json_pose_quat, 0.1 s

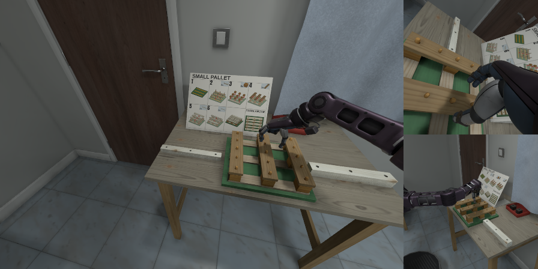R 573 -263 113, 0 0 -100, 58 81 0, 56, tips 13 5 105, 20 74 105, 6 74 105, -8 34 55, -18 33 50. Base. Camera 138 -2 488, 79 0 -62, 0 -100 0
{"arm": {"position": [0.573, -0.263, 0.113], "rotation": [0.000, -0.306, -0.952, 0.000], "gripper": 0.056, "thumb": [0.013, 0.005, 0.105], "index": [0.020, 0.074, 0.105], "middle": [0.006, 0.074, 0.105], "ring": [-0.008, 0.034, 0.055], "little": [-0.018, 0.033, 0.050]}, "base": [0.000, 0.000, 0.000]}

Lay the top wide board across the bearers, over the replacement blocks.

{"arm": {"position": [0.564, -0.310, 0.109], "rotation": [0.001, -0.390, -0.921, 0.000], "index": [0.020, 0.073, 0.105], "middle": [0.006, 0.073, 0.105]}}
